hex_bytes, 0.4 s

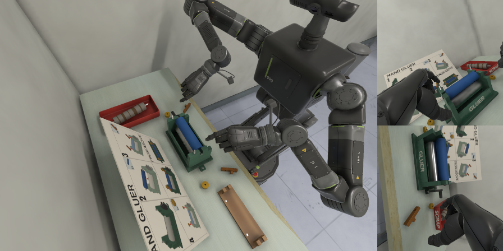R 3 575 585, -51 82 27, -47 0 -88, 52, tips 15 0 125, 15 91 126, 6 44 74, -10 40 66, -21 39 60. L 118 523 307, -55 82 18, 83 51 21, 51, tips 15 -2 125, 15 -92 126, 6 -44 74, -10 -40 66, -22 -39 60. Base. Camera 681, 2 82 58, 100 -2 0

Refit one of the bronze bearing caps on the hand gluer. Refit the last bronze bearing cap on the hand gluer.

8A980189E8008008007097FD7757F37FF8A37F080D80080D7F48008037FE8018115A09E879F58F3EC9EC72680089A7F28007677E68007FF82180080080D80080081A800800800
